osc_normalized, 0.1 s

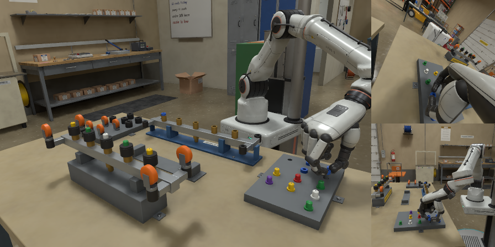R 446 551 35, 8 -3 -100, 94 -32 8, 3, tips 25 47 154, 27 81 157, 9 62 96, -14 57 86, -30 57 78. Base. Camera 1085 815 402, -56 -76 -33, -79 61 -5

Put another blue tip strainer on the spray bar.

[0.010, -0.044, 0.070, 0.000, 0.000, 0.000, 1.00, 0.000, 0.000, 0.000, 0.000, 0.000, 0.000, 0.000, 0.000, -0.007, -0.005, 0.001, -0.007, 0.000, 0.000, 0.000, 0.000, 0.000, 0.000]
